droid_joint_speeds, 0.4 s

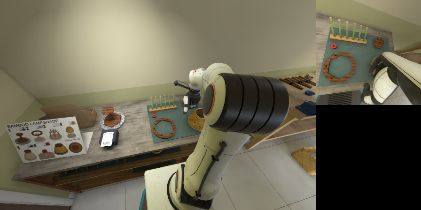R joints 22 6 113 -19 64 -7, 477 -150 239, -43 26 -86, 73 -46 -50, 24, tips 24 34 155, 24 98 157, 9 62 106, -14 57 94, -30 55 85. Torso joints 577. Base. Camera 21 140 826, 69 -14 -71, -19 -98 0

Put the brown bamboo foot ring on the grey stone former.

[0.06, 0.16, -0.10, 0.23, 0.07, -0.62, 0.82, 0.000, 0.000, 0.000, 0.000, 0.000, 0.000, 0.000, 0.000, 0.000, 0.000, 0.000, 0.000, 0.000, 0.000, 0.000, 0.000, 0.000, 0.000, 0.000]
